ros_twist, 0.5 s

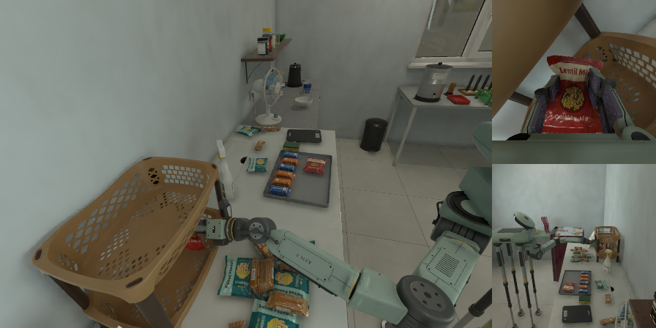R 1023 157 1070, 97 -7 -25, -23 -70 -68, 50. Base. Camera 694 570 1627, 24 -79 -56, -97 -24 -7

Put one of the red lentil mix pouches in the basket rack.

twist: {linear: {x: 0.009, y: -0.012, z: -0.011}, angular: {x: 0.68, y: 0.00, z: -0.21}}
gripper: {position: 0.050}
cmd_vel: {linear: {x: 0.000, y: 0.000}, angular: {z: 0.000}}
